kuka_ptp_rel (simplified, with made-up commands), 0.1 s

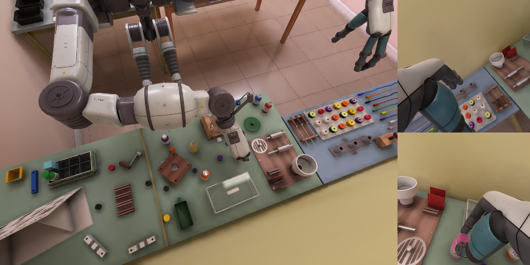R joints 120 11 -92 94 46 -73 101, 781 243 92, 2 30 -95, 100 -9 0, 7, tips 21 39 153, 23 79 155, 9 54 81. L joints 100 99 -46 102 94 -70 6, 599 660 325, 0 0 -100, -100 0 0, 119, tips 22 14 152, 30 -130 154, 6 -130 154. Torso joints 291. Base. Camera 957 14 767, -41 12 -91, 27 96 0

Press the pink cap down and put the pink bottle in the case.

R: PTP_REL {A1 0.86, A2 -1.56, A3 -0.33, A4 -1.80, A5 1.74, A6 -2.11, A7 -1.99}
R: GRIP(0.0)
